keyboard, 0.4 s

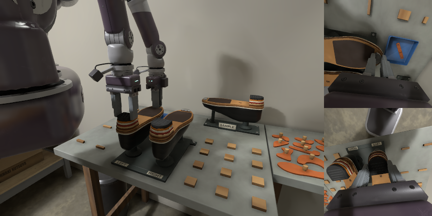R -118 191 511, 0 100 0, -90 0 44, 52. L -23 221 709, 0 100 0, 44 0 90, 18. Base. Camera 359, 0 32 95, 100 1 0

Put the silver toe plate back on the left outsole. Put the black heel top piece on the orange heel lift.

R> z15 L> r1 z14
